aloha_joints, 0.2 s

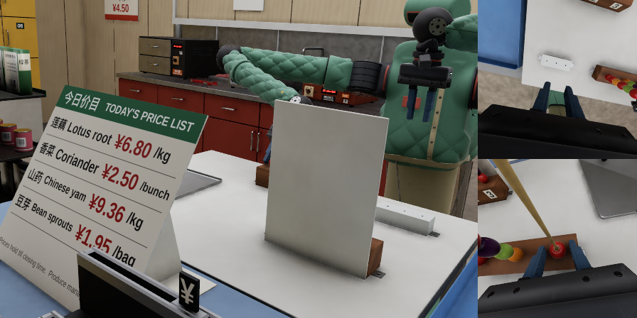R joints 109 72 -121 136 38 -65 -96, 672 -346 79, 70 -6 -71, -8 -100 0, 45. L joints 107 34 -90 102 -75 96 -121, 745 58 289, 0 0 -100, -16 -99 0, 28. Torso joints 613. Base. Camera 1923 207 476, -84 -46 -28, -49 87 5
[1.870, 0.585, -1.577, 1.773, -1.302, 1.669, -2.106, 0.25, 1.908, 1.255, -2.119, 2.372, 0.665, -1.133, -1.682, 0.41, 0.613, 0.000, 0.000, 0.000]

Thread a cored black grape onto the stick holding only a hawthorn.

[1.871, 0.585, -1.577, 1.773, -1.301, 1.670, -2.106, 0.25, 1.915, 1.270, -2.115, 2.394, 0.671, -1.147, -1.686, 0.41, 0.613, 0.000, 0.000, 0.000]
